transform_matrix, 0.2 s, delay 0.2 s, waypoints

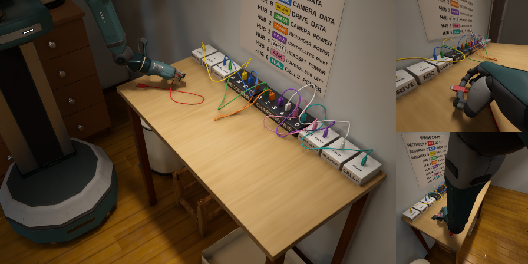R 376 546 21, -14 68 -72, 96 28 8, 2, tips 18 34 106, 21 56 109, 6 45 63. Base. Camera 1484 -60 897, -62 38 -68, 56 83 -5
matrix: -0.252 0.958 -0.136 0.376 0.679 0.275 0.681 0.546 0.690 0.079 -0.720 0.021; gripper: 0.002; thumb: 0.018 0.034 0.106; index: 0.021 0.056 0.109; middle: 0.006 0.045 0.063
base: 0.000 0.000 0.000

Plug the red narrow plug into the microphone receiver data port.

matrix: -0.467 0.877 -0.115 0.379 0.735 0.457 0.501 0.554 0.491 0.150 -0.858 0.048; gripper: 0.000; thumb: 0.019 0.041 0.102; index: 0.021 0.046 0.102; middle: 0.007 0.045 0.063
base: 0.000 0.000 0.001
